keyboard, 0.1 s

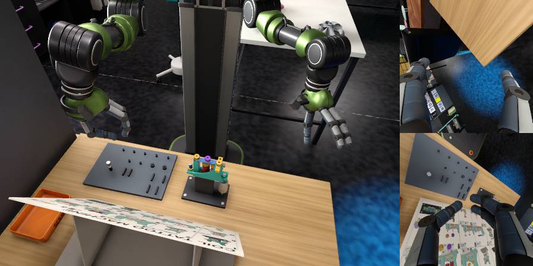R -203 472 457, 37 92 12, 87 -39 31, 14, tips 0 -16 145, 12 15 146, -12 15 146. L 342 525 479, 20 72 -66, -21 69 69, 126, tips 0 75 145, 12 -74 147, -12 -74 147. Base. Camera 1533, 1 72 69, 100 -1 0

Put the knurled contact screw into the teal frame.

R> a13 f10 w4 k2 q3 j4
